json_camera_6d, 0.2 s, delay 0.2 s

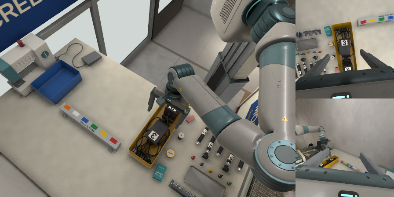R -225 -503 762, 8 93 -35, -99 10 3, 128. L 68 78 809, -15 58 80, -83 -52 22, 128. Camera 966, 6 -48 -87
{"right": {"position": [-0.225, -0.503, 0.762], "rotation": [-0.065, -0.350, -0.935, -0.995, 0.096, 0.034], "gripper": 0.128}, "left": {"position": [0.068, 0.078, 0.809], "rotation": [-0.543, 0.626, -0.560, -0.826, -0.517, 0.223], "gripper": 0.128}}

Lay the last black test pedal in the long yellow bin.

{"right": {"position": [-0.225, -0.502, 0.762], "rotation": [-0.064, -0.349, -0.935, -0.995, 0.095, 0.033], "gripper": 0.128}, "left": {"position": [0.071, 0.068, 0.798], "rotation": [-0.541, 0.620, -0.568, -0.827, -0.513, 0.229], "gripper": 0.128}}
